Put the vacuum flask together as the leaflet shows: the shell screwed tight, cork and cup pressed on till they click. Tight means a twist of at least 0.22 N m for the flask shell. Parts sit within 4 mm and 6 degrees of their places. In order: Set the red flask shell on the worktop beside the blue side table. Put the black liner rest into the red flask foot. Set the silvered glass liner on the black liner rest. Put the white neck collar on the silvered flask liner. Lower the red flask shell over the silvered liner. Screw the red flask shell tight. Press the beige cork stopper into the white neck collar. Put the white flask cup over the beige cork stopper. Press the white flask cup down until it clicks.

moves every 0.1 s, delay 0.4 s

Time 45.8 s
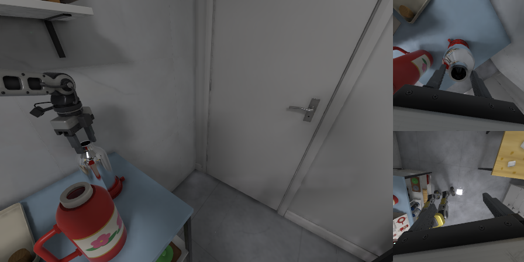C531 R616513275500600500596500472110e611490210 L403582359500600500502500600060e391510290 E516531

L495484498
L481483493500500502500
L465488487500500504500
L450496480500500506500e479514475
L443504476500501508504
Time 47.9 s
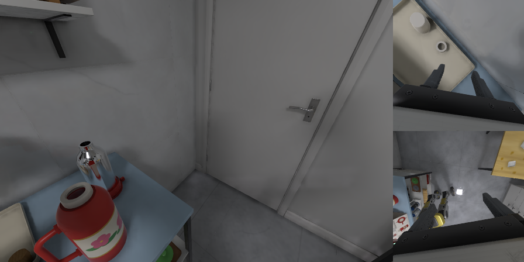C531 R616513275500600500596500472110e611490210 L326597315461592503506499600064e378511258 E516531

L489516489
L496508496
L499503499
hold
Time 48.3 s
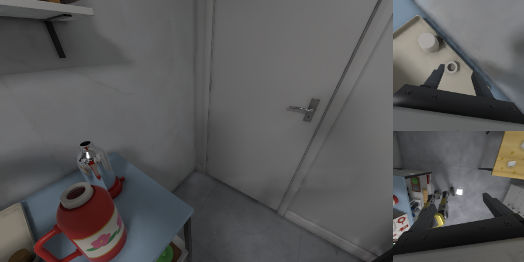C531 R616513275500600500596500472110e611490210 L309609301451587503506499600064e377516259 E516531

hold
L500508500
L500517500499501500500
L500526500
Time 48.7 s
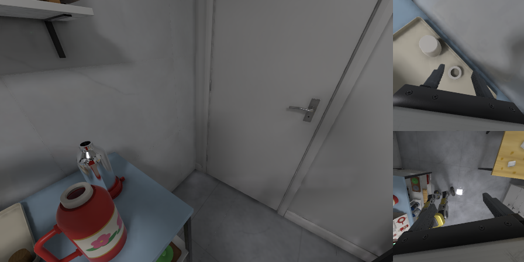C531 R616513275500600500596500472110e611490210 L306613298450587503506499600064e376519260 E516531

L500531500
L501534499
L500533500
L500529500
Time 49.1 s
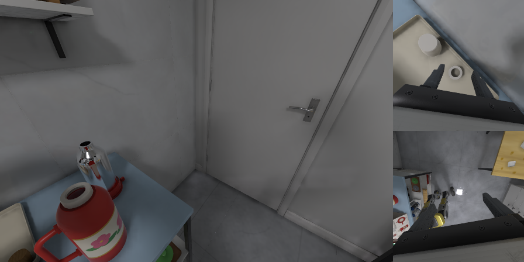C531 R616513275500600500596500472110e611490210 L306617297450587503506500600064e375522262 E516531

L500524500
L500517500
L500512500
L500506500
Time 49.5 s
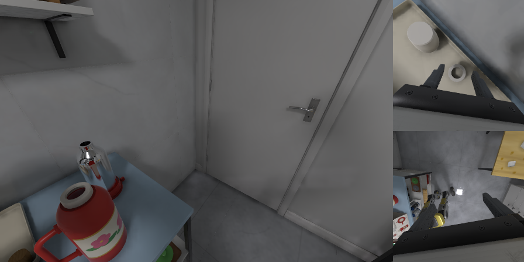C531 R616513275500600500596500472110e611490210 L306630297450587503507500600064e375531266 E516531

hold
hold
L500500500500500500497
hold
